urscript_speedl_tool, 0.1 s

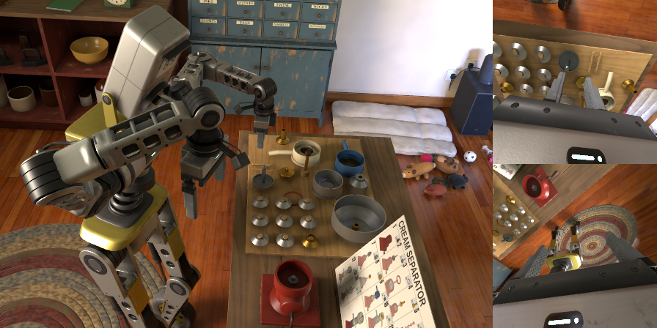R -54 706 714, 0 100 0, -41 0 -91, 110. L 91 1050 1326, 0 100 0, 13 0 99, 36. Base. Camera 2036, 3 66 75, 100 -4 0

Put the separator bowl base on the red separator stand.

speedl(in_tool([0.000, 0.000, 0.000, 0.00, 0.00, 0.00]), a=5) # right
rq_move(0) # right
speedl(in_tool([0.000, 0.000, 0.000, 0.00, 0.00, 0.00]), a=5) # left
rq_move(171) # left
set_base([0.000, 0.000, -0.37])
